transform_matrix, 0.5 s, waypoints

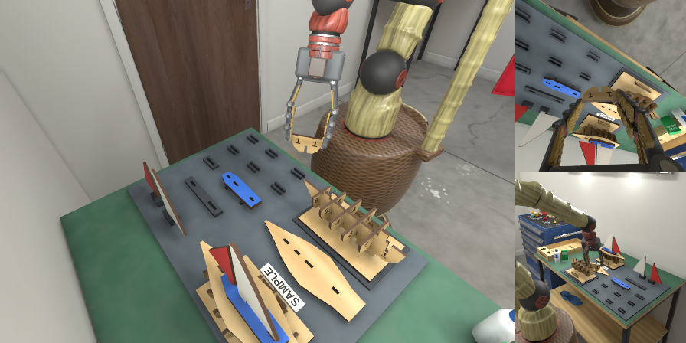R 409 114 982, 30 22 -93, -63 77 -2, 70. Base. Camera 765 501 1361, -36 -63 -69, -85 52 -4
matrix: -0.713 -0.633 0.301 0.409 -0.592 0.774 0.224 0.114 -0.375 -0.019 -0.927 0.982; gripper: 0.070
base: 0.000 0.000 0.000

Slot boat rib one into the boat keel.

matrix: -0.242 -0.963 0.119 0.411 -0.893 0.269 0.361 0.281 -0.380 -0.019 -0.925 0.982; gripper: 0.060
